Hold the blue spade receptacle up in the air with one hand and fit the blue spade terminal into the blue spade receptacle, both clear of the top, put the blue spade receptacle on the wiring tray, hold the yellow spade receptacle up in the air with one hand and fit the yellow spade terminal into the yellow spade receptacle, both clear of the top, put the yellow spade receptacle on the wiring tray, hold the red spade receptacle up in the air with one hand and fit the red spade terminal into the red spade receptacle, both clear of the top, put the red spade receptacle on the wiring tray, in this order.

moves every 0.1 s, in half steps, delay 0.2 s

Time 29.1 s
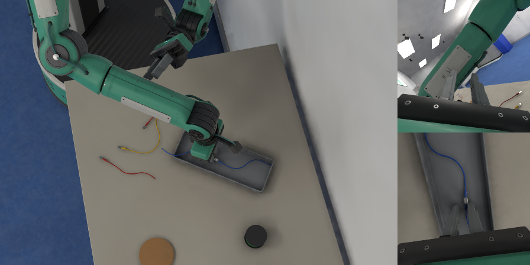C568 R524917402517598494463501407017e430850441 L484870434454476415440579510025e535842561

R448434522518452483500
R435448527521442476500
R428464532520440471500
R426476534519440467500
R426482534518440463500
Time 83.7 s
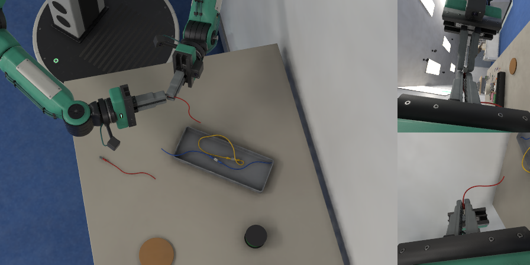C568 R493871423595501530507597476018e374870471 L496872421466482408507597478004e528845557

R469502492496498499500
R444506482488494498514
R443510480468484497500
R455512482448474495500
R468512485438468493500
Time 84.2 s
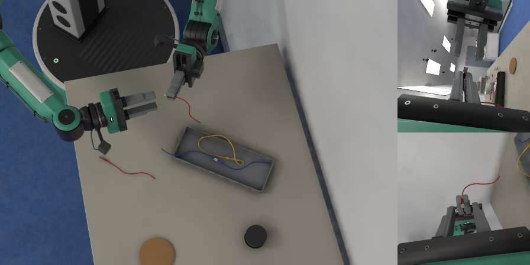C568 R485873419594503535509594466032e372868470 L496872422466482408508597478004e528845557

R474512488437468491500
R476514489437468491500
R476514489437468491500
R476514489439466489500
R476514489439464489500
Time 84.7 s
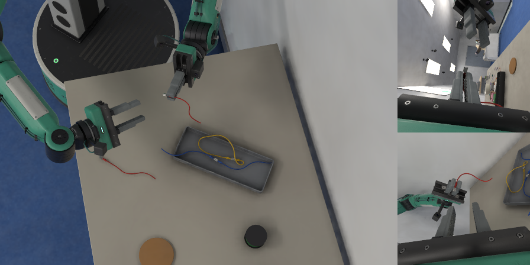C568 R476877415580525555536555424032e376862459 L496872421466482408507597478004e528845557

R476514489439464489500
R478516489439464489500
R478518489441464490500
R478516487443462488500
R478516487443460488500
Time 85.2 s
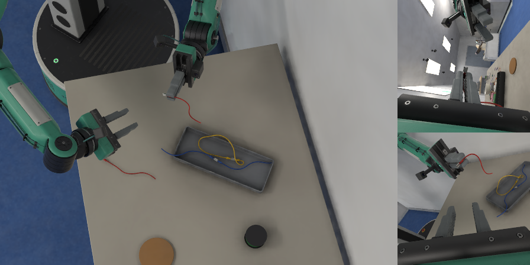C568 R471882411565547560563511423032e377856452 L496872421466482408507597478004e528845557

R478518487443458490500
R477516485442458492500
R478518487444456493500
R478520487446454493500
R478520487448454495500
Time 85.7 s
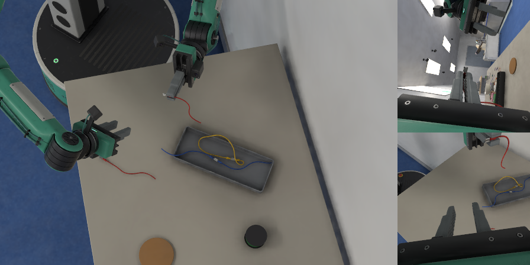C568 R465888406547573550588469464032e376850447 L496872421466482408507597478004e528845557

R477520485449452498500
R477522485451450500500
R478524487453448502500
R480526488454446505500
R480526488456444507500
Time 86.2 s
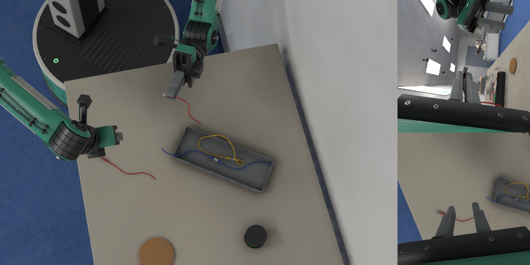C568 R459894402530589533591463516032e372844445 L496872421466482408507597478004e528845557

R478528487459444510500
R480530488463442513500
R482534488466442516500
R482542488470442516500
R486552491476448518500
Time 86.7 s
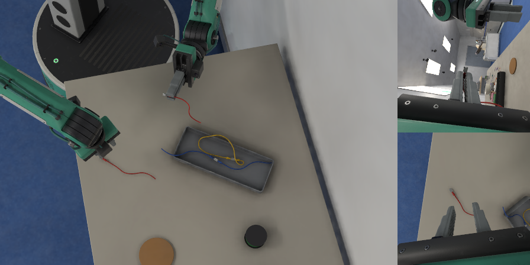C568 R454903398510599510569486571032e370839442 L496872421466482408507597478004e528845557

R491558496487470512500
R496552499495490505500
R497532504
hold
hold
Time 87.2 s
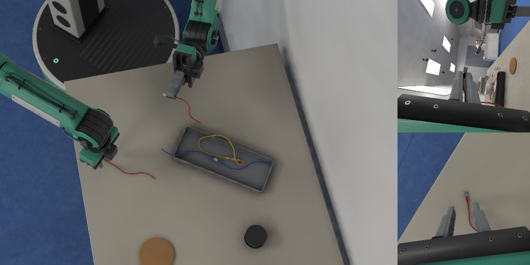C568 R452916396500600500550500587032e373842442 L496872421466482408507597478004e528845557

hold
R502512509500500498482
R503528513
R503534513
R502526509
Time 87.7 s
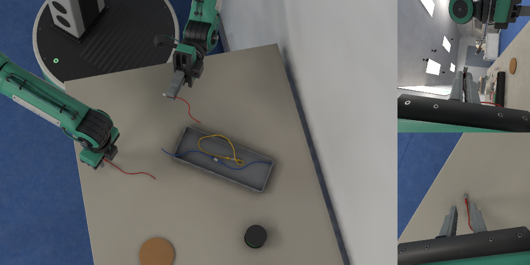C568 R452921398501600500550499587014e374843443 L496872421466482408507597478004e528845557

R501514504
hold
hold
hold
R500498502500500500486
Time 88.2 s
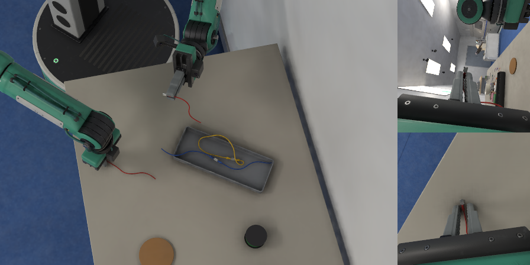C568 R453923398501600500550500587014e375845444 L496872422466482408507597478004e528845557

hold
hold
hold
R499484504500504500500
R501458504504510499500
R501442504513524498500
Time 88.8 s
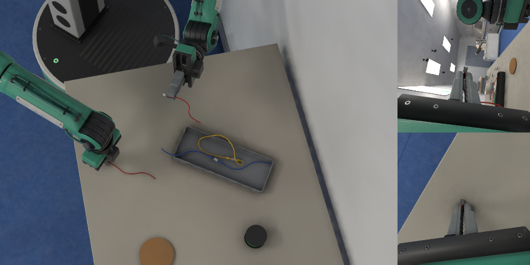C568 R453923398500600500550500587005e375845444 L496872421466482408507597478004e528845557

R502444509524542501500
R506450509532554503500
R510456510534558505500
R510460512533558509500
R511460515534558511500
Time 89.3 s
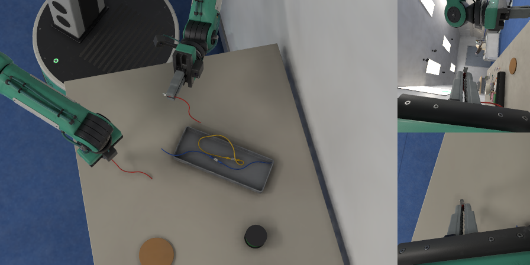C568 R454910399503598518576486564005e378844442 L496872421466482408507597478004e528845557

R513460517534556513500
R515460517535554517500
R515462517535554519500e533488480
R517462516534552521500e523466470
R517462518536552526500e519460467
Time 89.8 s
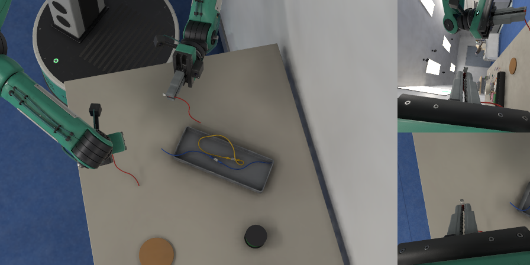C568 R458900402507589545598487511005e386846440 L496872421466482408507597478004e528845557

R518462520538550526500e522468474
R518462520537548528500e524478481
R520462521539546530500e526480483
R522464521540546533500e528488485
R522464521540542535500e525488487
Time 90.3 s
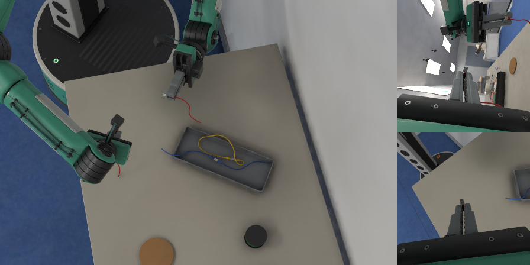C568 R463891407513572568593516466005e390837433 L496872421466482408507597478004e528845557

R522466523539540537500e526496491
R522464523541538539500
R523468527543536539500
R525468530543532539500
R524470532545530540500
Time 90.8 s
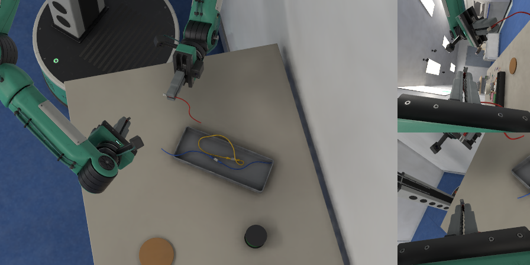C568 R469882412521550584562560449005e394837432 L496872421466482408507597478004e528845557

R526472532544528542500
R528476534544524542500
R532478543545520540500
R533484548535514530500
R533492548517506516500
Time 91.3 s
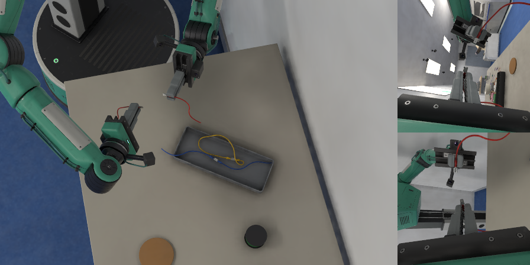C568 R476876420530523593521593470005e396841434 L496872421466482408507597478004e528845557

R523498537
R510500520
R503498507500502500500
hold
hold
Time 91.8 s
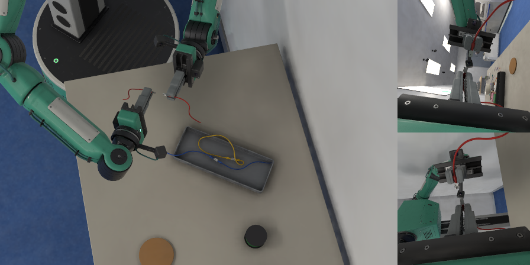C568 R482875428532516594509598481005e396843436 L496872421466482408507597478004e528845557

hold
R506492501
R514488501498504502500
R516490499
R515494499500504502500
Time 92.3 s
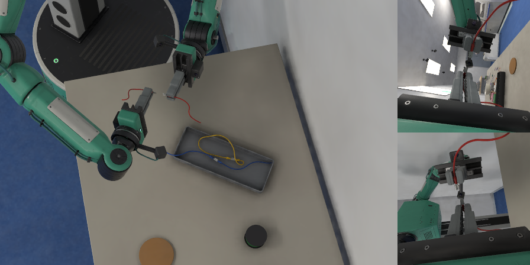C568 R484874428533516593509598480005e396843435 L496872421466482408507597478004e528845557

R508496500
hold
R499496504
hold
hold
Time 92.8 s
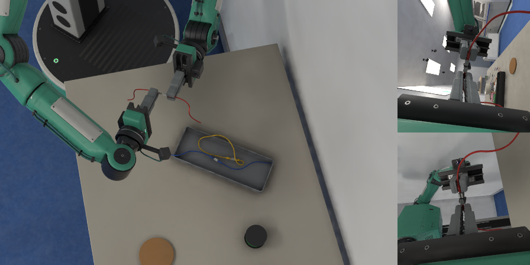C568 R486873427535516592507598480005e398843435 L496872421466482408507597478004e528845557

hold
R500498502496500501500
R502498500493498503500
R506496501
R508496502
R510496500498500500500
R510496500
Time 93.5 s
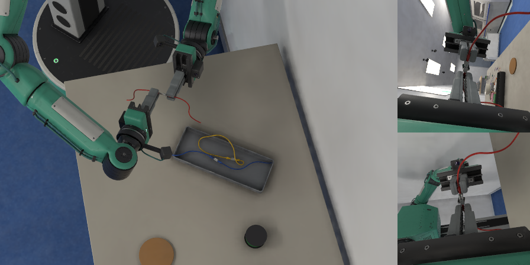C568 R487873427533519592506597477005e399843435 L496872421466482408507597478004e528845557

hold
hold
hold
hold
R508494500
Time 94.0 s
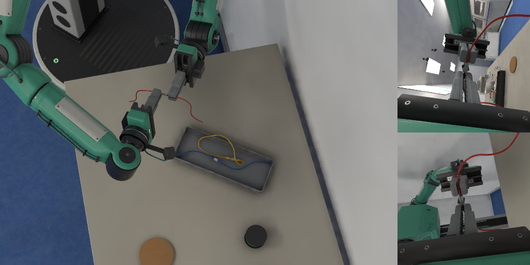C568 R488873426533520592506597477005e400843435 L497872421466482408508597478004e529845557

R515494499
R519494498
R519494498
R519492496
R521490496
